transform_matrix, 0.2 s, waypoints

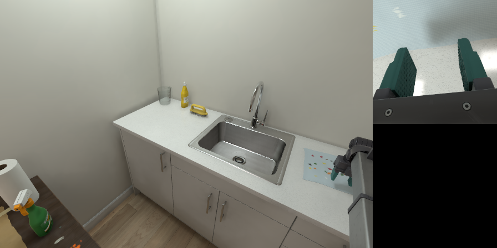R 883 -24 965, 0 0 -100, 9 -100 0, 52. Base. Head 36 31. Camera 28 223 1582, 69 50 -51, 59 -81 0
matrix: 0.996 0.086 0.000 0.883 0.086 -0.996 0.000 -0.024 0.000 0.000 -1.000 0.965; gripper: 0.052
base: 0.000 0.000 0.000
head: 0.627 0.541

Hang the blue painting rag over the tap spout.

matrix: 0.997 0.081 -0.005 0.883 0.081 -0.997 -0.001 -0.024 -0.005 0.001 -1.000 0.939
base: 0.000 0.000 0.001
head: 0.626 0.540
